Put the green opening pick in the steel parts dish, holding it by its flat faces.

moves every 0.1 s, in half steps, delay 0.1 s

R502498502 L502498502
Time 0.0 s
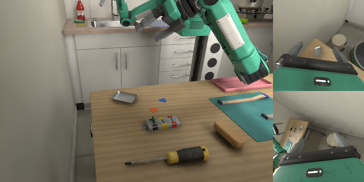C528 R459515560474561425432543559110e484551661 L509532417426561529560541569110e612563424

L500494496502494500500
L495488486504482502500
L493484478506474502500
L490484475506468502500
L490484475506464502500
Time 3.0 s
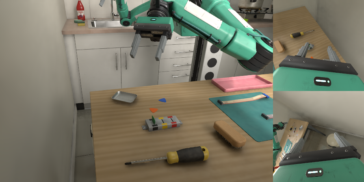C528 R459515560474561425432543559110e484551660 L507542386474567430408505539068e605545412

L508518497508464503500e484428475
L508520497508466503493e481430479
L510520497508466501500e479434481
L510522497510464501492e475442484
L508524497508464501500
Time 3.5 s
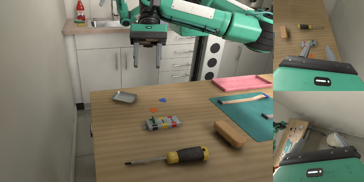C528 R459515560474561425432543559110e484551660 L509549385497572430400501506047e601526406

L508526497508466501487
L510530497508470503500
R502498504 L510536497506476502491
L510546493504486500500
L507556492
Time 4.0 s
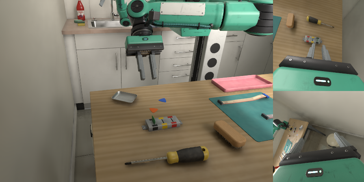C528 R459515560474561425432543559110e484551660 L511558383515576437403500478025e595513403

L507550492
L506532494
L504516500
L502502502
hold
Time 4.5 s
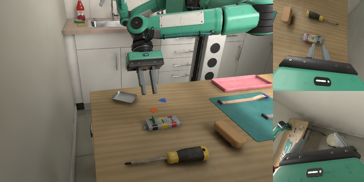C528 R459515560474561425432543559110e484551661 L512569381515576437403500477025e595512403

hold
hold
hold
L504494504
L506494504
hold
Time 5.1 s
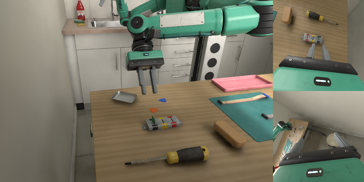C528 R459515560474561425432543559110e484551661 L512569381515577437403501477025e595513403

hold
hold
L504506494
L505518482
L508536465
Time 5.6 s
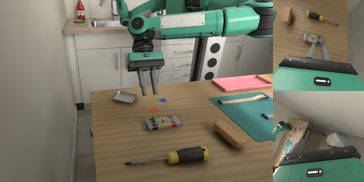C528 R459515560474561425432543559110e484551661 L512570380515577437403500477025e595514403

L511548455
L511546457498502502500
L510538463
L508526475
L505510488500500500500
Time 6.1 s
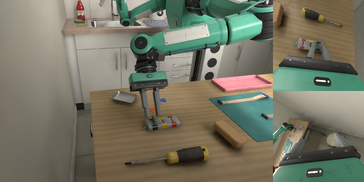C528 R459515560474561425432543559110e484551661 L514582369514576437403500478025e597516404

L504502496
L504498500
hold
L504496502500500500476
hold
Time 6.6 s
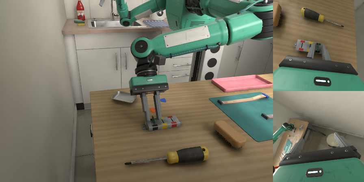C528 R459515560474561425432543559110e484551661 L514584367514576437403500478025e596516404

hold
hold
hold
hold
L502480504
L500462506500502502500
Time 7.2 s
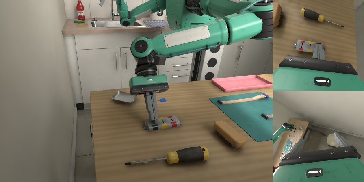C528 R459515560474561425432543559110e484551661 L514583367515576437403500478000e596515404

L493448518500508504500
L484442537500516506500
L473452554499524508500e512516505
L464468566499530510500
L460484571501532512500
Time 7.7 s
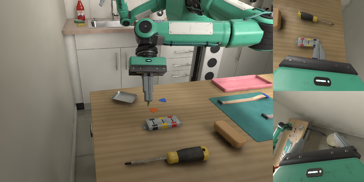C528 R459515560474561425432543559110e484551661 L510571375504577436401496489000e601525405

L460496569501532512500
L460502567501532512500
L462506567501532512500
L460514569501532512500e500494498
L462522569501532510500e494488496
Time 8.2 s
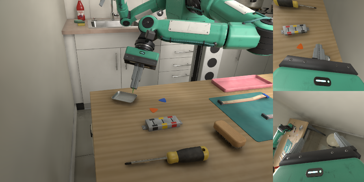C528 R459515560474561425432543559110e484551661 L498571395473576441404483522000e603529407

L468530560501526508500e488486495
L475534548501520508500e488478493
L484526531500512506500e486476493
L493516516500506502500
L499506508
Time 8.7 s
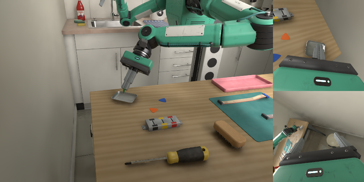C528 R459515560474561425432543559110e484551661 L491579408458574448411477540000e600524405

hold
hold
hold
L504506500502500500500
L506516500
L506518500
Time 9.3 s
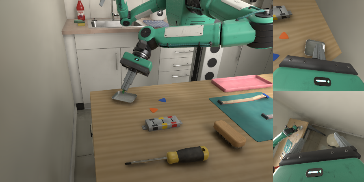C528 R459515560474561425432543559110e484551661 L490581408458575448411477540000e600523405

L504512500500500502532
hold
hold
hold
hold
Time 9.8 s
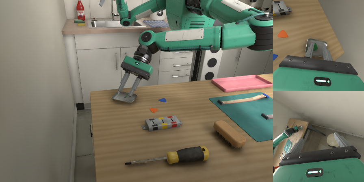C528 R459515560474561425432543559110e484551661 L491584408457575449411476540032e600524405

L504488504
L507472510500500498527
L513452521498500496500e498488498
L518434533494500494540e492482497
L523428543491500491533e483464491
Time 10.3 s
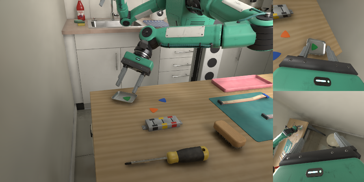C528 R459515560474561425432543559110e484551661 L492578410458575448411478540059e601524405

L525428547489500489530
L525440545489498489500
L521450539492498493500
L516466527
L511480515498500496500
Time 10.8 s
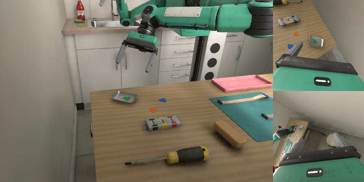C528 R459515560474561425432543559110e484551661 L498561422465573442410489541110e595513403

L506490508
L502494504
hold
hold
hold
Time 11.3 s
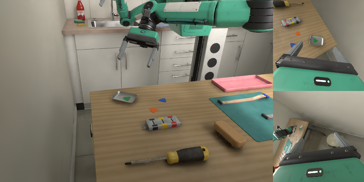C528 R459515560474561425432543559110e484551660 L499559423466573441409491541110e594510403

hold
hold
hold
hold
hold
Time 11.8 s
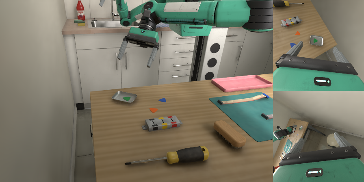C528 R459515560474561425432543559110e484551661 L499559423466573441409491541110e594510403

done
